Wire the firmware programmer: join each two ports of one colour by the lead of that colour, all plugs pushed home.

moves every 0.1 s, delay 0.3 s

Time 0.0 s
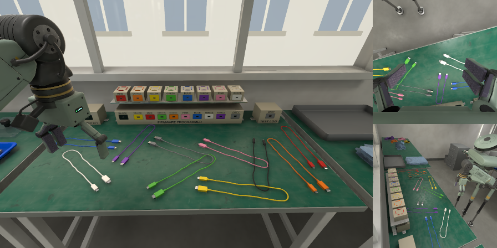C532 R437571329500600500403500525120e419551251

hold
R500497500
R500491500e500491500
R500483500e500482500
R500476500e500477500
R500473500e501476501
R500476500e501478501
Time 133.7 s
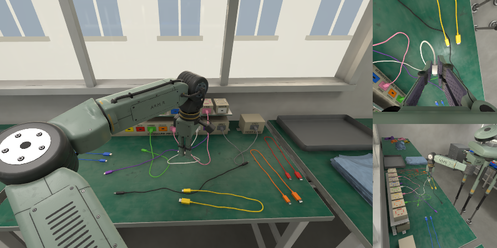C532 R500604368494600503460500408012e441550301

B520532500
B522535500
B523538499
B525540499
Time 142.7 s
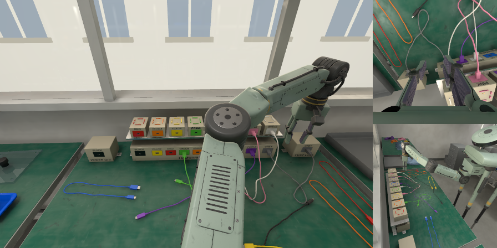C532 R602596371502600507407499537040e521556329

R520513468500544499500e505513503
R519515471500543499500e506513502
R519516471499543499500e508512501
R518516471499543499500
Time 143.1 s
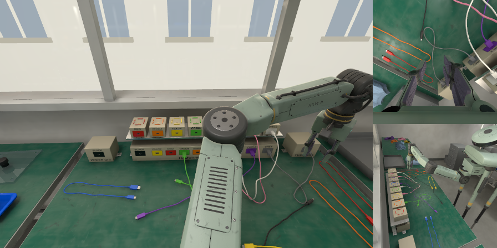C532 R611600357507600506441499581040e521559330

R518516472500543498500
R519516471500544498500e514514499
R520515470499544499500e518513497
R520514469499542499500e522514496
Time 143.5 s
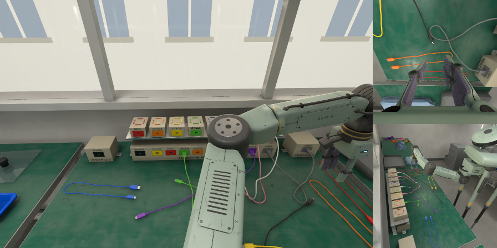C532 R620608343511599499511500599040e526566331

R522515467499542499500e526511493
R523516465499542499500e528512491
R524515463499539499500e532510488
R525514461499536499500e531510486
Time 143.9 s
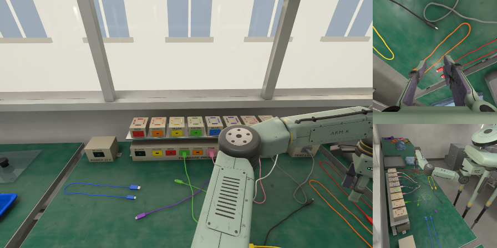C532 R629615329510599491569500572040e536572329

R523512465499527499500e528507486
R519510471499518500500
R513507479500510500500
R509505486
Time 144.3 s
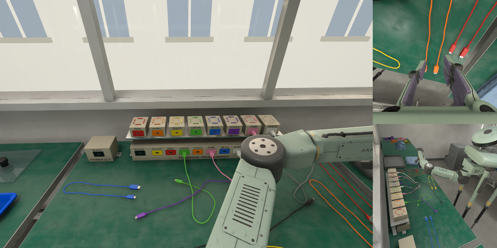C532 R638620315504599486596500529040e546575324

R504502494
hold
hold
hold
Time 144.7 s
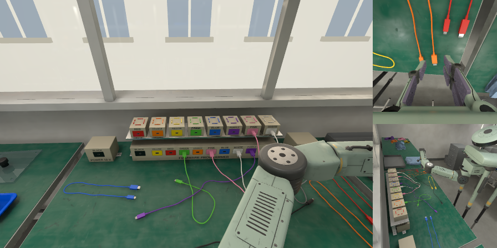C532 R644624305502599485599500511040e554577320

hold
R499508499500498500487
R498517498499496500500
R498524498499495500500
R498524499500495500500
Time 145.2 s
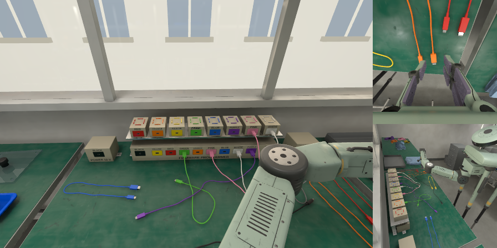C532 R644624305502599485599500512040e554577320

R499520499e497507502
R499514500500498500500
R500508499
R500505500
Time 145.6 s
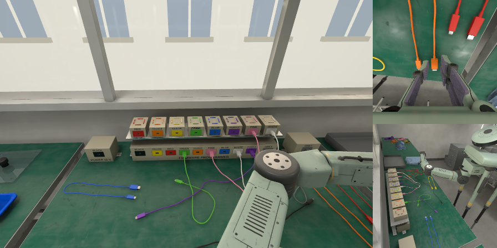C532 R644634304503599485598500519027e552582321

hold
R500501500500500500473
hold
hold
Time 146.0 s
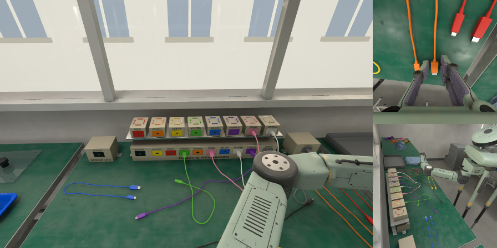C532 R644637304504599485598500520027e552584322

hold
hold
hold
hold
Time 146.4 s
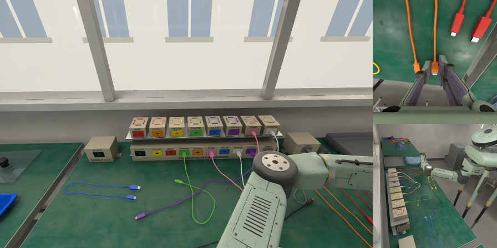C532 R644637304504599485598499520017e552584322

hold
hold
hold
R500491500
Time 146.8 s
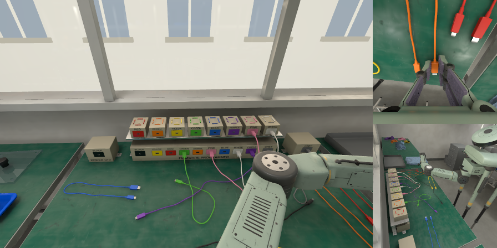C532 R644637304504599485598499520016e552584322

R497481501
R487468506500495500500
R475462513500488500500e473480514
R462463520500481500500e460480519
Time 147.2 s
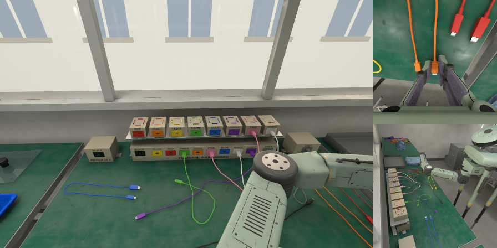C532 R643635304503599485598500520016e552583321

R453469523499476501500e450485520
R449475525499472501500e446489518
R450479525499470501500e444489514
R449482525499467500500e443488510
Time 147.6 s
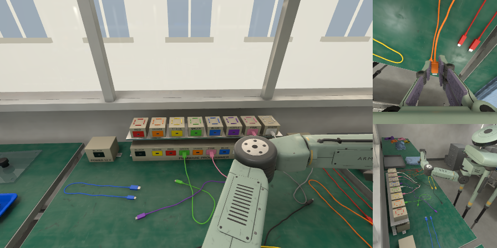C532 R631620310507599486591499541016e541576327

R449484525499465500500e443490506
R450487525499464501500e444489501
R451490524499463501500
R451492524500461501500
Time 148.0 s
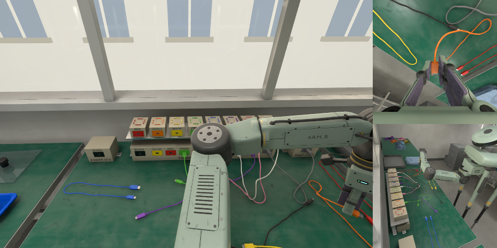C532 R608611321513599490563499578016e516571334

R452494524500462501500
R452497524500462501500e452490488
R452498524500461500500e454489485
R452499523500461500500e456490483
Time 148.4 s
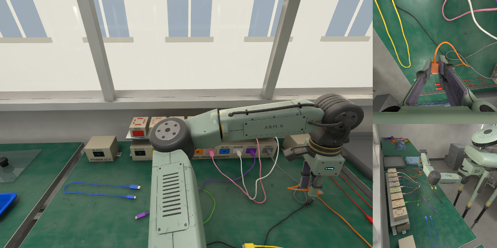C532 R584606333516599500504500600016e486566332

R451502524500462500500e460493482
R452504524499463501500e464495482
R451506524499463501500e466496481
R451509525500464500500e468497480
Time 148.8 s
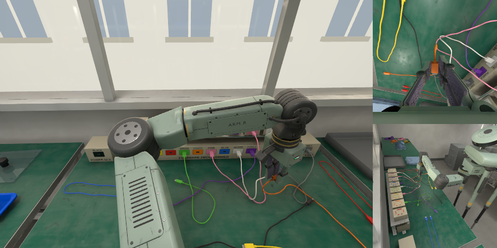C532 R563606343514599509448500586016e467562325

R450511525501465500500e471499480
R450513525500468501500e474501481
R449516527500469501500e476503482
R452517530500474500500e480506485
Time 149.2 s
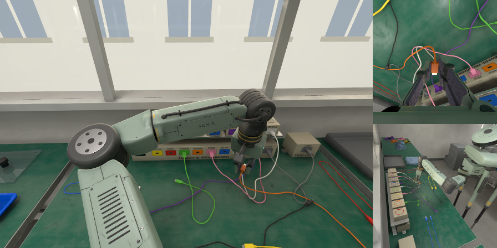C532 R542610354508599514411501546016e452562316

R454520533500478500500e485508489
R463521534500484501500
R475520533501490501500
R486518530501495501500
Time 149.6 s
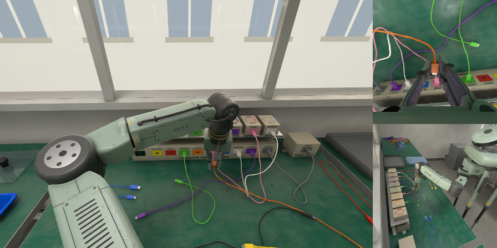C532 R520617367502599515400501507016e443564310

R495515525
R500509518
R501505511
R500503505
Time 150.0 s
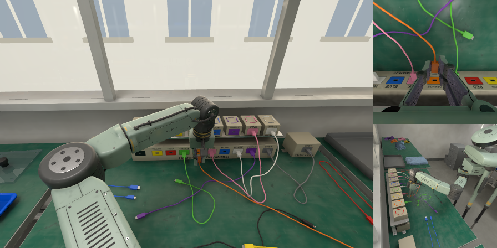C532 R513624379499599515400500497016e444568311

hold
hold
hold
hold
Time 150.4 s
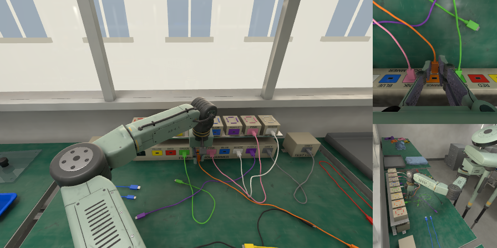C532 R513627383499599516400500497016e446571313

hold
hold
R500499504500500499500
R500499507e503498502
R500500508
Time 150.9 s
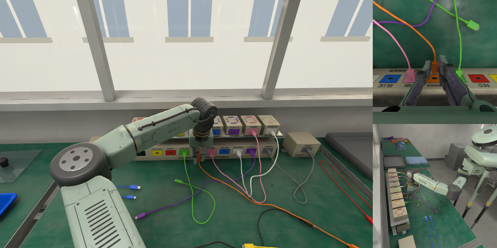C532 R513627383499599516400500497016e446571313

R500500507
R500500505
R500500505
R500499506
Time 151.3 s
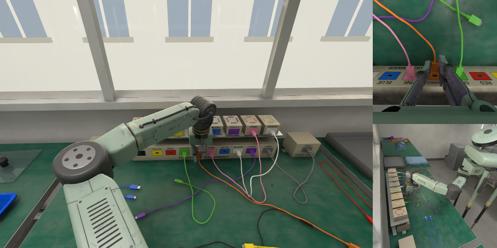C532 R513626386500599516400501498016e447570314

R500499507
hold
hold
hold
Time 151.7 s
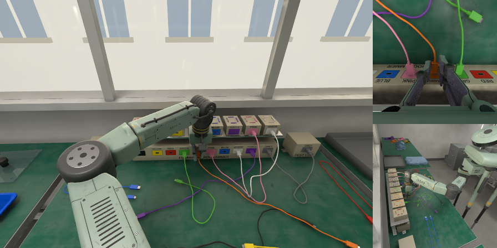C532 R513626388500599514400500497016e449570316

R500500506
R500500508
R500500509
R500500509
hold
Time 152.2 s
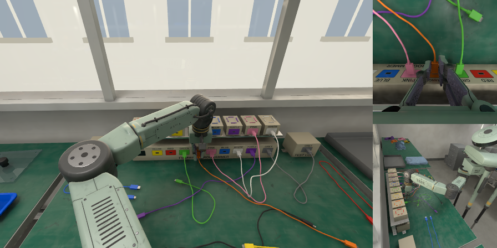C532 R513626388500599514400500497016e449571316

hold
R500500503503500500500
R500500499
hold
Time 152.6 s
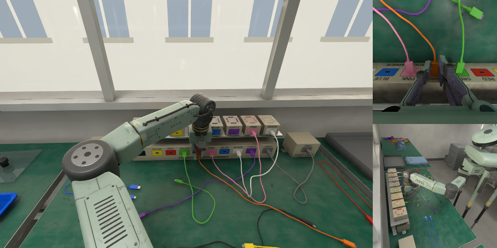C532 R513626389500599514400500497016e450571317

R500499499
hold
hold
R500499499500500500510
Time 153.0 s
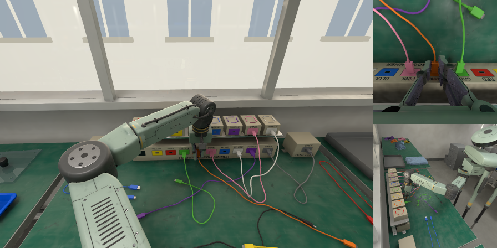C532 R513626389500599516400500497016e449571315

hold
hold
hold
hold
hold
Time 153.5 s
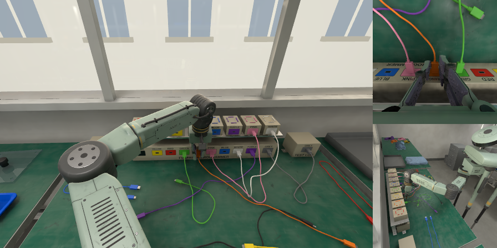C532 R513626389500599516400500497026e448571316

R500493497
R499486492500499500514e497491496
R493482482499493500500e490486489
R486483474499485500500e485486484
R483489474498473499500e486488484
